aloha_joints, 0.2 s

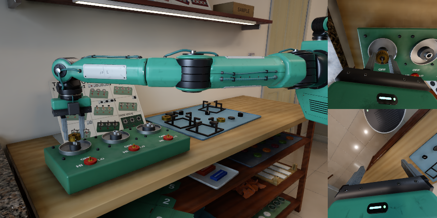R joints 116 53 -80 135 -57 100 -78, 341 -197 295, 0 0 -100, 28 96 -1, 110. L joints 77 94 -78 37 90 -90 132, 249 975 113, -1 1 -100, 16 -99 -1, 37. Torso joints 569. Base. Camera -522 961 381, 91 -35 -24, -36 -93 0
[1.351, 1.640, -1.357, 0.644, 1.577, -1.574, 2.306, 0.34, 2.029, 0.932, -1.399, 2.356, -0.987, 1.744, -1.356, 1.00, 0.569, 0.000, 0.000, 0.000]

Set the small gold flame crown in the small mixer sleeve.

[1.346, 1.642, -1.367, 0.646, 1.597, -1.566, 2.305, 0.25, 2.029, 0.933, -1.399, 2.356, -0.988, 1.744, -1.356, 1.00, 0.569, 0.000, 0.000, 0.000]
